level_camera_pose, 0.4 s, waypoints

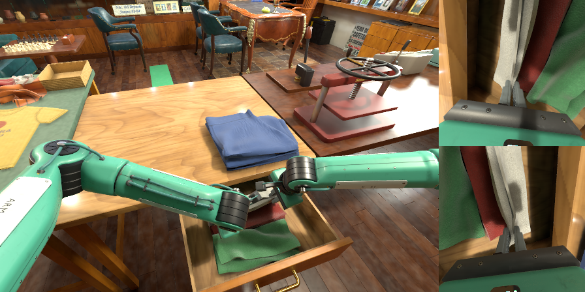R 187 595 391, -10 95 29, -33 -30 89, 11. L -5 597 318, -15 90 40, 31 43 -85, 6. Base. Head -8 42. Camera 1308, 0 67 74, 100 0 0
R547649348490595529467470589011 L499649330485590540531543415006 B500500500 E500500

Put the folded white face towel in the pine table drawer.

R548652345492597522465476591009 L500652326490596526535528411004
